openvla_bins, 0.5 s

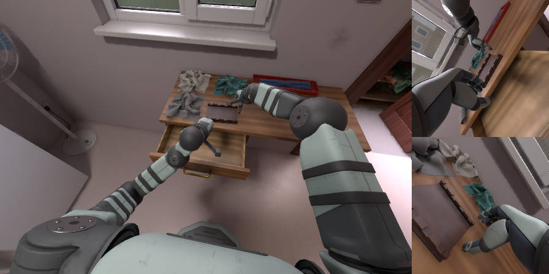R 158 -153 769, -1 51 86, -3 -86 51, 62, tips 13 2 105, 18 76 105, 3 77 105, -11 77 102. L 6 -15 643, 0 35 94, -36 88 -32, 22, tips 12 -22 105, 18 -57 105, 4 -57 106, -10 -57 102. Base. Head 10 55. Camera 1411, 0 -57 -82

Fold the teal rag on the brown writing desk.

128 128 128 128 128 128 197 128 128 128 128 128 128 128 128 128 128 128 128 165 79 129 179 139 156 69 128 128 128 128 128 128 128 128 128 128 128 128 128 128 128 128 128
